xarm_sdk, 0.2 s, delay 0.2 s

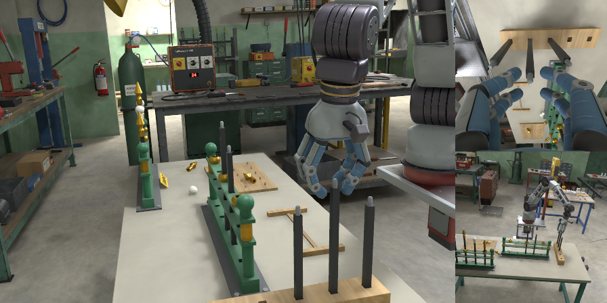R 727 302 260, 1 -17 -99, 100 0 1, 26, tips 19 -21 146, 18 21 146, -18 22 146, -18 -21 146. Base. Camera 1014 917 505, -18 -95 -26, -98 20 -5
arm.set_servo_cartesian([727.1, 302.1, 260.4, 179.7, 9.8, 89.8])
arm.set_gripper_position(176)
arm.move_thumb(18.5, -21.0, 146.4)
arm.move_index(18.4, 21.2, 146.5)
arm.move_middle(-18.4, 21.8, 146.2)
arm.move_ring(-18.4, -21.2, 146.3)
base.move(0.0, 0.0, 0.0)

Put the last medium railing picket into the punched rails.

arm.set_servo_cartesian([727.0, 302.1, 252.4, 180.1, 9.8, 89.9])
arm.set_gripper_position(156)
arm.move_thumb(18.5, -18.5, 146.3)
arm.move_index(18.4, 18.1, 146.5)
arm.move_middle(-18.4, 19.3, 146.2)
arm.move_ring(-18.4, -18.7, 146.3)
base.move(0.0, 0.1, 0.0)
